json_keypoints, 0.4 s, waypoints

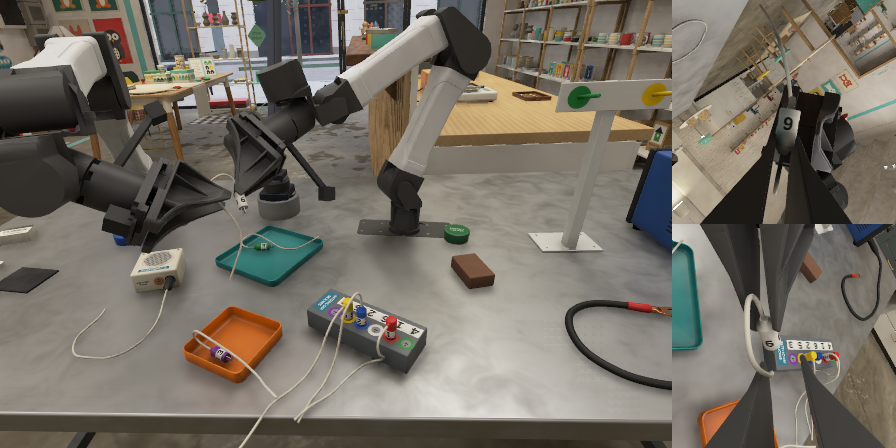R 350 45 990, -34 78 -52, 28 61 74, 24. L 310 61 984, 86 -45 -24, 46 47 76, 13. Camera 787 292 1188, -87 -17 -46, -17 98 -4
{"right": {"points": [390.9, -48.7, 1052.8, 344.3, 31.9, 974.1, 356.4, 58.6, 1006.3]}, "left": {"points": [206.7, 114.9, 1013.1, 317.4, 68.7, 996.4, 302.6, 53.5, 971.8]}}

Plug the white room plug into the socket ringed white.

{"right": {"points": [414.7, -82.7, 1079.9, 382.7, 3.0, 998.7, 393.7, 29.9, 1036.8]}, "left": {"points": [209.2, 116.0, 1016.9, 317.4, 67.5, 995.1, 306.9, 56.9, 978.1]}}
